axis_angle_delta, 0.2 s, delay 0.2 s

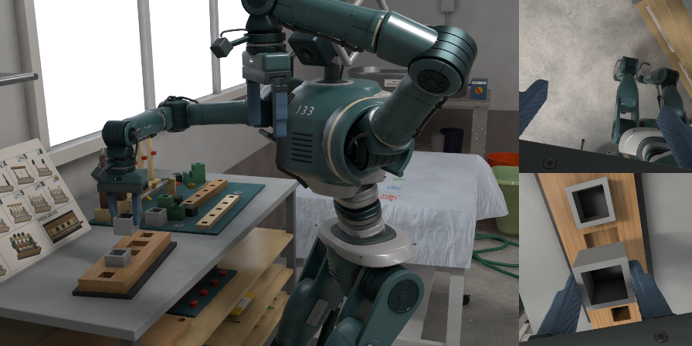R 496 -157 127, 0 0 -100, 86 -51 0, 45. L 300 297 419, 0 0 -100, 0 -100 0, 110. Base. Camera 661 1271 613, -32 -91 -26, -94 34 -2

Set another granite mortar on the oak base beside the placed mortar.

right position: -0.1 0.2 -2.1; gripper: 3.5
left position: 0.0 0.0 0.0
base: 0.0 0.0 0.0
